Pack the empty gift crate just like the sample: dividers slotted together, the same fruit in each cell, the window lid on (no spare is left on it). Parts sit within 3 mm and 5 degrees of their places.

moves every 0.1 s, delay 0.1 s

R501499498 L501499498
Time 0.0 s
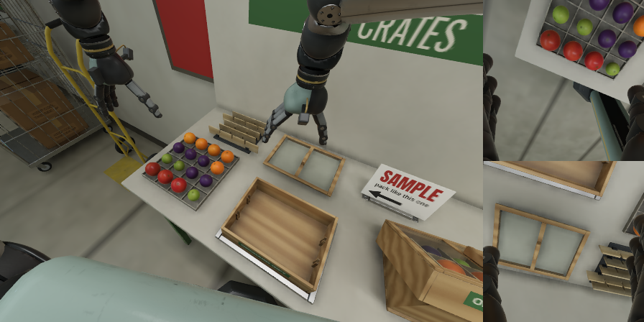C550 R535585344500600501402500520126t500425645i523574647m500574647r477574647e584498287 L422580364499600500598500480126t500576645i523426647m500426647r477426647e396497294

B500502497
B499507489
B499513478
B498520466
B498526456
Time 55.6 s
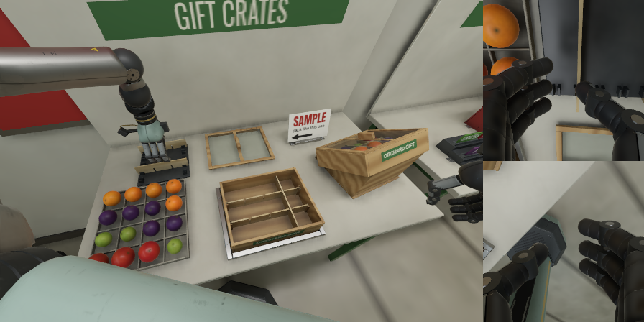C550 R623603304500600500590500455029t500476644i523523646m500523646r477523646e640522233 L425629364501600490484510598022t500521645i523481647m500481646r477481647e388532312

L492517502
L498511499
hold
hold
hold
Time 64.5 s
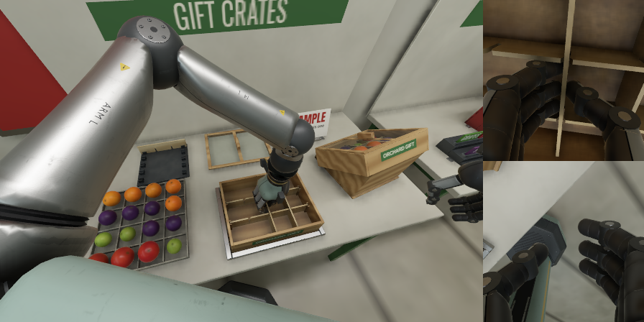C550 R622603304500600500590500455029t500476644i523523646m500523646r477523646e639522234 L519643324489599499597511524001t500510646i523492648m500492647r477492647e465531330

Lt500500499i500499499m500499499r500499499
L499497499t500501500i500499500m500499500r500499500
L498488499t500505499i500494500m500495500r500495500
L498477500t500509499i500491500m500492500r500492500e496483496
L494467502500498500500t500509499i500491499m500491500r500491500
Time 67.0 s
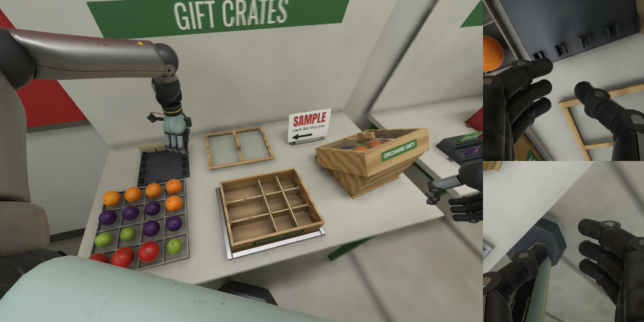C550 R623603304500600500590500455029t500476644i523523646m500523646r477523646e639522233 L441627375498599490518510598022t500520645i523481646m500481646r477481647e406529323

L459500525501484500500e502505503
L460500525501483500500
L461501525500483500500
L464506522500485500500
L471512518501488501500
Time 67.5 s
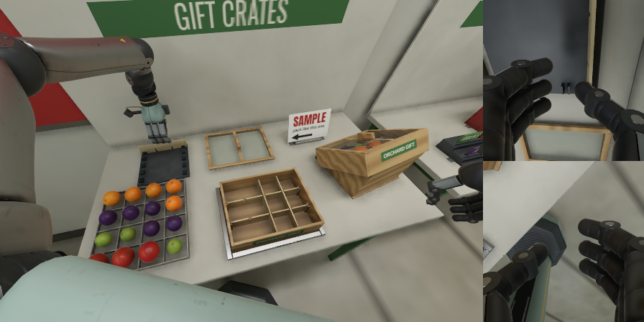C550 R623603304500600500590500455029t500476644i523523646m500523646r477523646e639522233 L419628389502600490486510599022t500520645i523481646m500481646r477481647e406533325

L481517511501492501500
L492518504
L498511500
hold
hold
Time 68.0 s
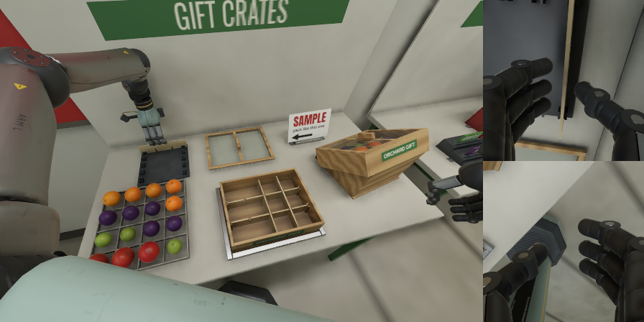C550 R623603304500600500590500455029t500476644i523523646m500523646r477523646e639522233 L412636394502600491477509597022t500520645i523481646m500481646r477481647e410540328

hold
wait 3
L501499498
hold
hold
hold
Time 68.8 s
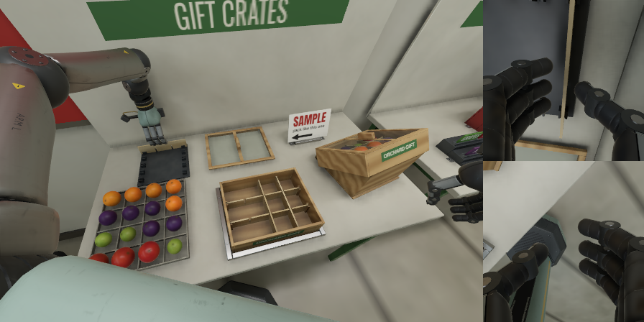C550 R623603304500600500590500455029t500476644i523523646m500523646r477523646e639522233 L413635393501600491477509597022t500520645i523481646m500481646r477481647e409540328

L499506499500499500500t500497500i500503500m500503500r500504500
L498512499t500495500i500504500m500505500r500505500
L498514498i500504500r500505500
L499511498t500495500i500505500m500505500r500506500
L499506498t500495500i500505500m500505500r500506500
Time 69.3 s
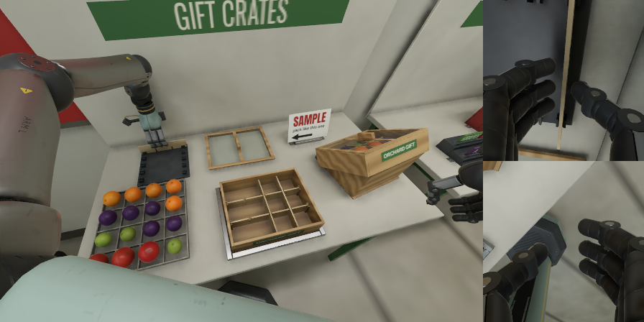C550 R623603304500600500590500455029t500476644i523523646m500523646r477523646e639522233 L412640393502600491476509597013t500516645i523484646m500485647r477485647e410543328

L499502499t500495500i500505500m500505500r500506500e504509503
Lt500495500i500505500m500505500r500506500
L500500498t500495500i500505500m500505500r500506500
Lt500495500i500505500m500505500
Lt500501500i500505500m500505500r500501499
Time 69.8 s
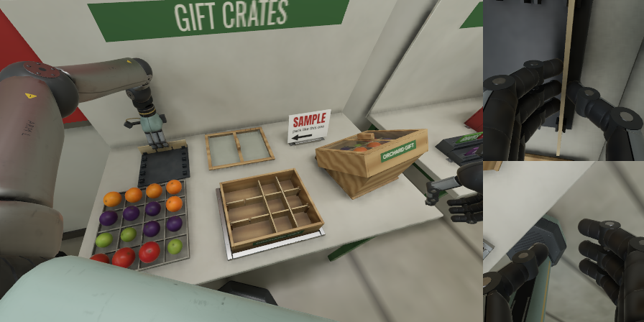C550 R623604304500600500590500455029t500476644i523523646m500523646r477523646e640523233 L412642393502600491476509597001t500511645i523491647m500492647r477492648e410546329

Lt500496498i500501499m500502499r500504498
L500498499t500489495i500503498m500504498r500507497
L500491499t500483491i500506496m500506496r500509496
L499480499t500483492m500507496r500509496
L499467498i500507497m500508496r500510496
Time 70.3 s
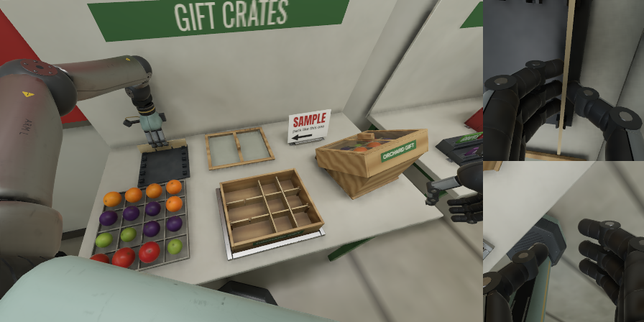C550 R623604304500600500590500455029t500476644i523523646m500523646r477523646e640523233 L412640393501600491476509597000t500510645i523493646m500493647r477493647e409545328

L502457496499501500500
L510459490499505500500i500508497e502473494
L520468482500510500500
L528482475500514501500
L533493472499516501500
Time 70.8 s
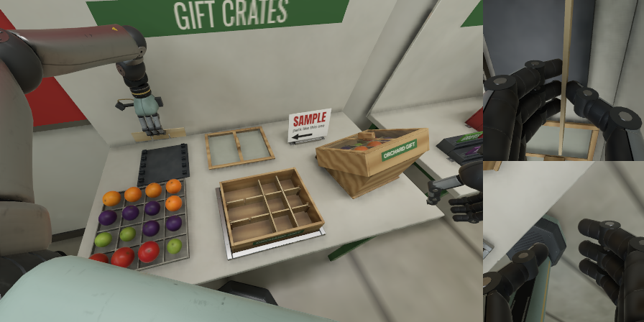C550 R623603304500600500590500455029t500476644i523523646m500523646r477523646e639522233 L418620388500600491487509599000t500509644i523492646m500493646r477494647e406531324

L534499471499517501500
L534500471499517500500
L534499471500517500500
L534499470500517501500e504492499
L535499470500518501500e508491501
